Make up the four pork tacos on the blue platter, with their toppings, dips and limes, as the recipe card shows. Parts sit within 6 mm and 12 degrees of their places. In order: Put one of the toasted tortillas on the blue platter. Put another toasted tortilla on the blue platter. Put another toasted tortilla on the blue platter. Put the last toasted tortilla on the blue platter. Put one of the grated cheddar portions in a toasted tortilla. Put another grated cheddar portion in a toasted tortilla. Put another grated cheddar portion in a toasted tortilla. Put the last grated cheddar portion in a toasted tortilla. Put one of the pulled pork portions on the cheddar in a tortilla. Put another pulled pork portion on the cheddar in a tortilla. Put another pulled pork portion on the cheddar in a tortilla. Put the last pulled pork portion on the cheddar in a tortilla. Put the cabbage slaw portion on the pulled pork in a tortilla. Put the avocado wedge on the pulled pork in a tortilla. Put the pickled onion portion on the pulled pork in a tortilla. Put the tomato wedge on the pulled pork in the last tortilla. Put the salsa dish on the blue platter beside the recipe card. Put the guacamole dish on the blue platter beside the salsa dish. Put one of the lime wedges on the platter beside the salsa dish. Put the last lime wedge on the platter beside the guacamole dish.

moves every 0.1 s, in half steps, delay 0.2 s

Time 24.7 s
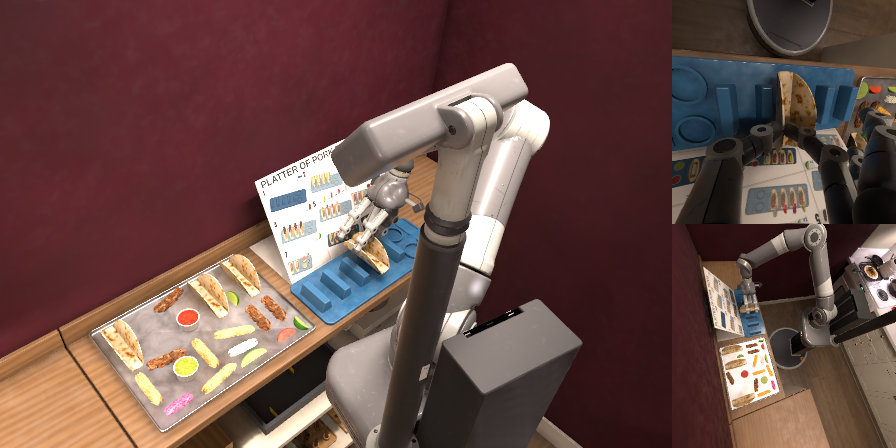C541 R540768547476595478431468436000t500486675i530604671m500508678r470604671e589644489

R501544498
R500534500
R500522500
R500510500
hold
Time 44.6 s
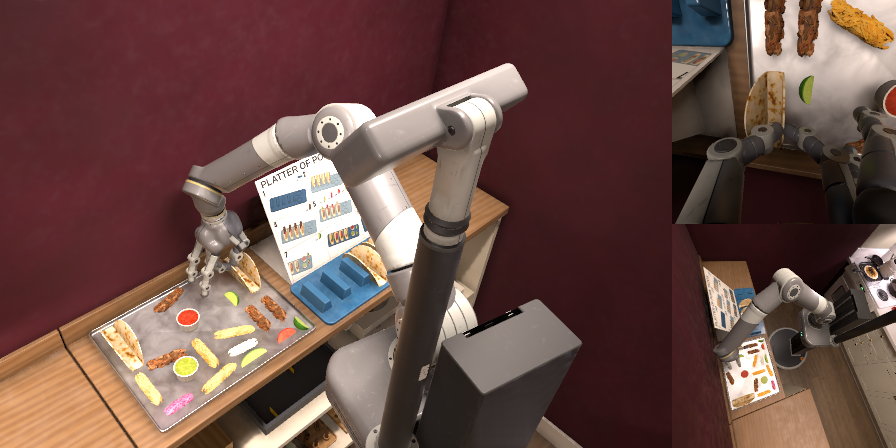C541 R446776525512599510427516434000t500487675i530597675m500508678r470597675e513650489

R597470440503500497500t500504499i500504498r500504498e561430457
R605486433501500496500i500504498r500504498
R610498436501500496500i500504499r500504499
R613500445502500494500i500503499r500503499
R619500469502500494500i500502499r500502499
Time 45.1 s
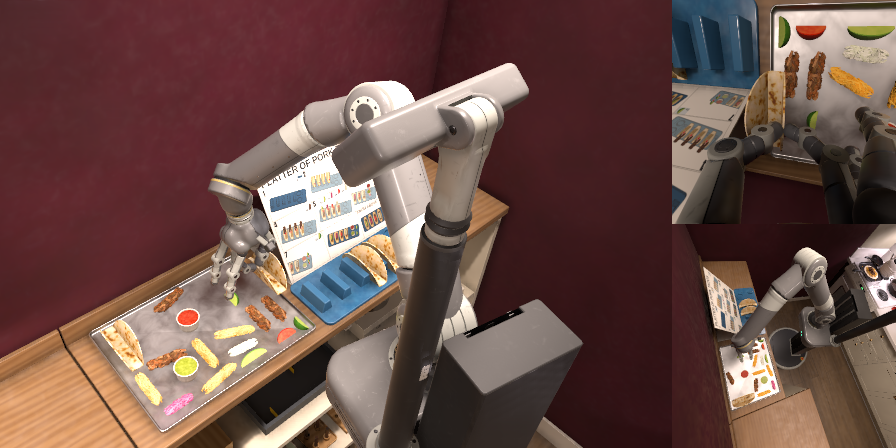C541 R467765512513598513427518434000t500487676i530601673m500509678r470601673e527632478

R622500500502500494500
R613502539
R600502567501500496500
R588504578502500494500
R576508571
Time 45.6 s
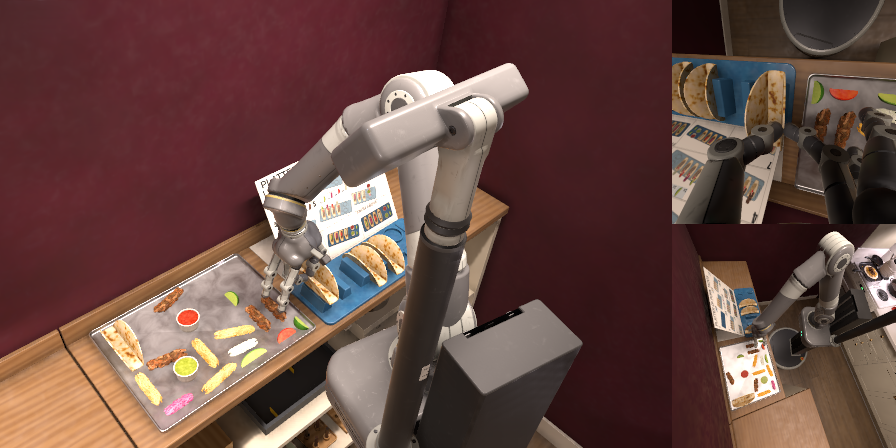C541 R498765508516597516428522434000t500487676i530604672m500509678r470604672e541621466

R554512550503500497500
R533514530
R513508513
hold
R500500500
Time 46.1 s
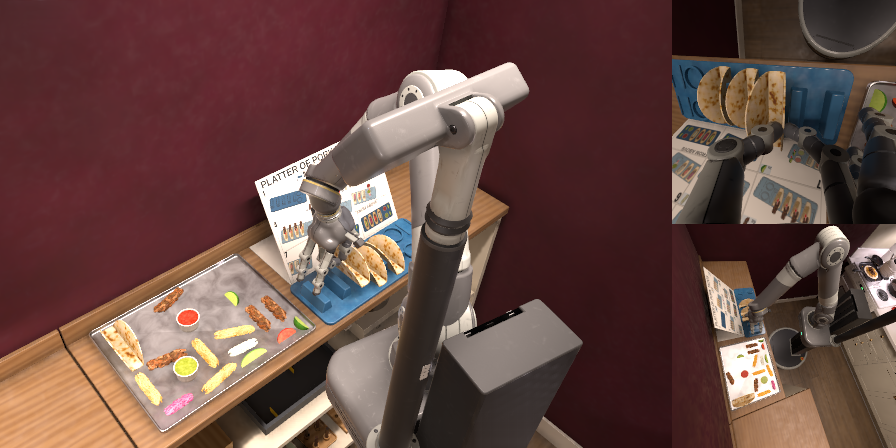C541 R516768524519597517429525434000t500487676i530604672m500508678r470604672e547623470

R500500500
hold
hold
hold
R498516499
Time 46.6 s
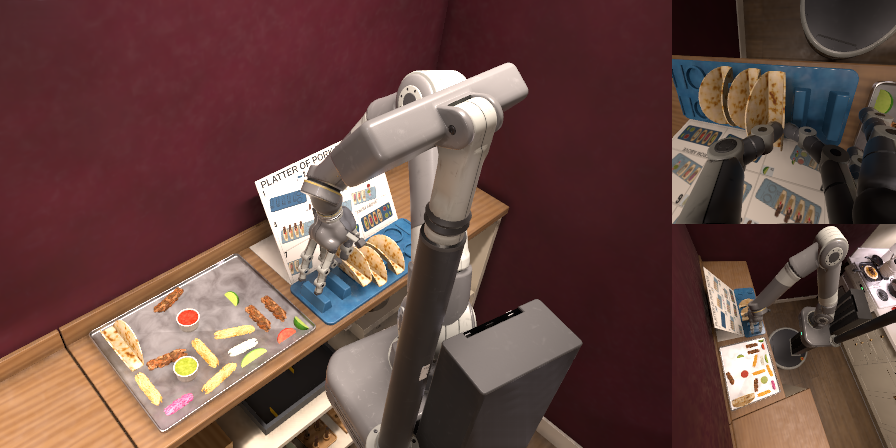C541 R517768525519597517429526434000t500487676i530604672m500508678r470604672e546623471

R497532497
R498542499501502498500e490520531
R501542498
R500532500502500501500
R500520500
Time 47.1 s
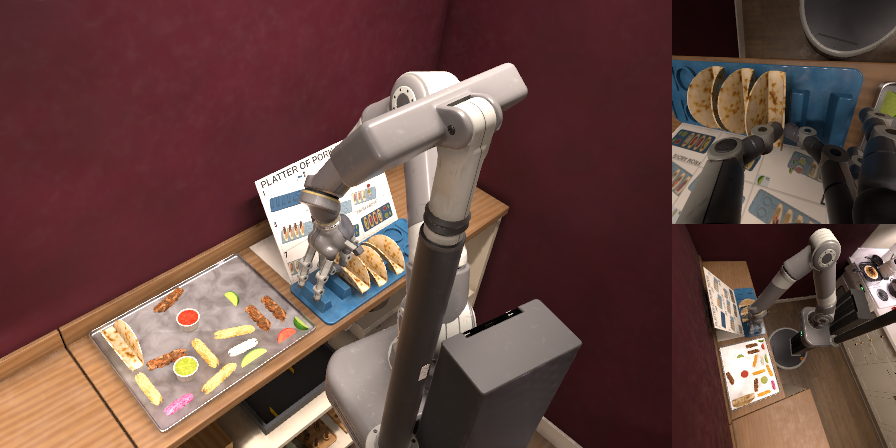C541 R517774525520597517429526435000t500487676i530604672m500508678r470604672e545626475

R501510498
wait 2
Rt500503499i500501500m500496498r500501500
Rt500501500m500499500
Rt500499500i500499500m500501500r500499500
Rt500498500i500499500m500502500r500499500
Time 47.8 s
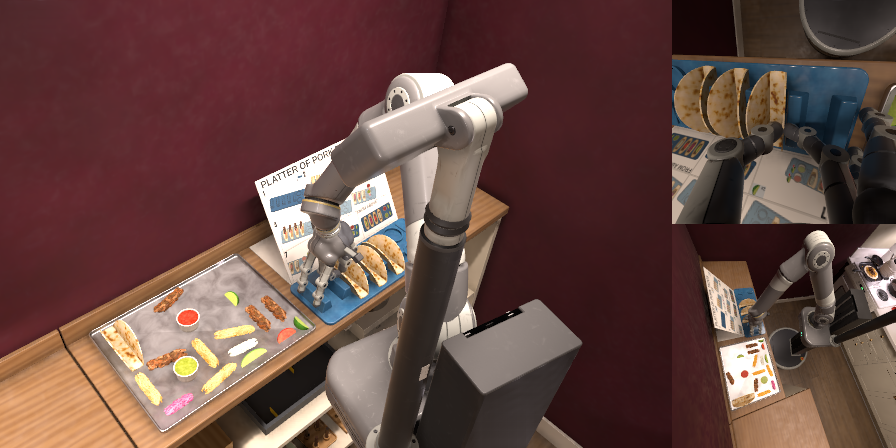C541 R517779524519597518429526435000t500487676i530604672m500508678r470604672e543628479

Rt500496500m500503500
Rt500495500m500504500
Ri500510494m500506500r500510494
Ri500514491r500514491
Ri500516489r500516489
